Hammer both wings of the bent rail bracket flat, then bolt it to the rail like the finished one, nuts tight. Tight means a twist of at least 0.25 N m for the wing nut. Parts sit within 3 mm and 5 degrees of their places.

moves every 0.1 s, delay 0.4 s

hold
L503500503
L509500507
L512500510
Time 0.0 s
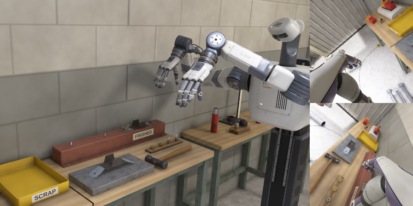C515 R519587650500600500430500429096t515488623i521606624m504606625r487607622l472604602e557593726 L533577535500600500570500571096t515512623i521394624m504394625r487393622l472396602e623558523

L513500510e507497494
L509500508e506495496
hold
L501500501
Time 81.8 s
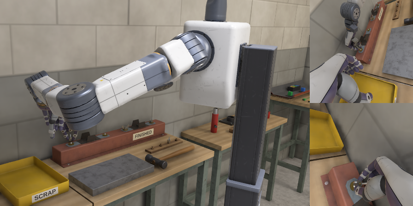C515 R408643602500600500401500512005t515531625i516558625m507544567r490541560l478541554e508577630 L413611533500600500499500400064t515492624i521414626m504414626r487414622l472412609e457560442

R501507500
R500504500
R499502500
R499501500500503500500
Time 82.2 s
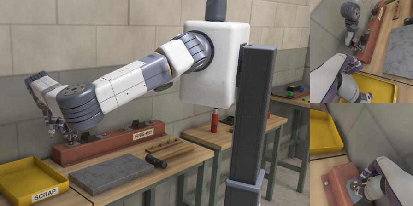C515 R408644602500600500401500512005t515532624i516559626m507544567r490541560l478541554e508577630 L413611533500600500499500400064t515492624i521414626m504414626r487414622l472412609e457560442

R500501500500520500500e495503490
R500501500500540500500
R499501500500552500500
R500501501500554500500e479499454
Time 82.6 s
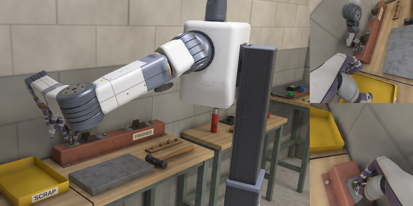C515 R409646602500600500401500512005t515531625i516558626m507544567r490541560l478541554e508578630 L414611533500600500499500400064t515492624i521414626m504414626r487414622l472412609e457560442

R500501500501551499500e474484452
R500501501501546499500t504506498e470474449
R500499501501536500500
R501497501501519500500e488485475
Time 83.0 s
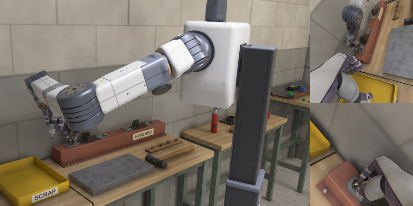C515 R409646602500600499416500554005t513531625i516558625m507544567r490541560l478541554e505580621 L413611533500600500499500400064t515492624i521414626m504414626r487414622l472412609e457560442

R501497501t503506499i500497499
R501497501m500500501
hold
Ri501495499
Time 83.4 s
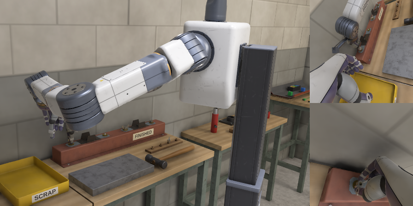C515 R408646602499600500464500593005t514531624i516558625m507544567r490541560l478541554e494573603 L413611533500600500499500400064t515492624i521414626m504414626r487414622l472412609e457560442

Rt501507498
Rt501505499i501496499m500500499
R501499500501496501500t500502500i500499500m500500499
R503500499503493502500t500499500i499501500m500500501
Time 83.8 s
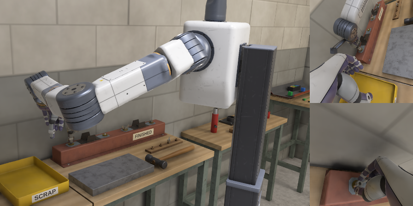C515 R409646602500600500469500595006t515531625i516559626m507544568r490541560l478541554e493571601 L413611533500600500499500400064t515492624i521414626m504414626r487414622l472412609e457560442

R505500499503491502500t500497500i499503500m500500501
R505500498503491502500t500494499i499505499
R504500498503490502500t500484500i500518499m500500502r500500502l500500502
R504501497503490502500t500480500i500529498
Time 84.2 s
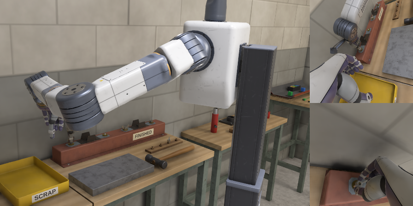C515 R409645602499600501467499594006t515531625i516559626m507544567r490541560l478541554e494572602 L413611533500600500499500400064t515492624i521414626m504414626r487414622l472412609e457560442

R504501498503490502500i500522499
R504501498503491503500i500509500m499500504r500500502l500500502
R503501499503491503500i500499501
R503501499503491502500r500500502
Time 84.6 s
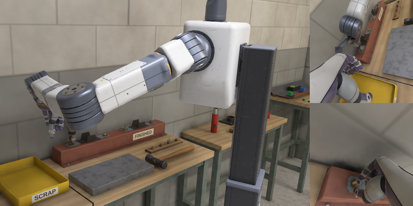C515 R410645602496600506453493588022t516521625i515571626m507544569r490541561l478541555e497575611 L413611533500600500499500400064t515492624i521414626m504414626r487414622l472412609e457560442

R503500499503490502500r500500502l500500501
R504501498503490502500m500500501
R504501498503491503500r500499502l501498502e504499513
R504501499503491503500
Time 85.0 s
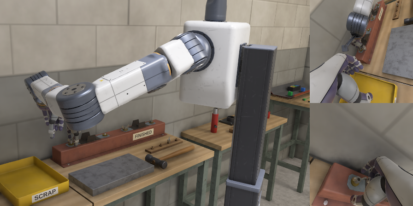C515 R412646601492599509444488582042t515508625i515586625m506544573r490541563l478541557e500576615 L413611533500600500499500400064t515492624i521414626m504414626r487414622l472412609e457560442

R503500499503490502500l501499501
R503500499503491502500t500501500
R502500499502494501500
hold
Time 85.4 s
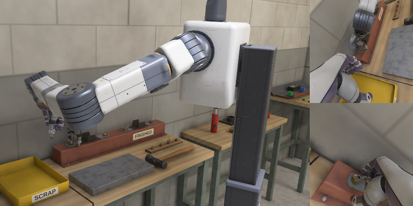C515 R413646600487598512434482573042t515508625i515585626m506544574r490541565l478540559e502577620 L413611533500600500499500400064t515492624i521414626m504414626r487414622l472412609e457560442

hold
R500500499
hold
hold
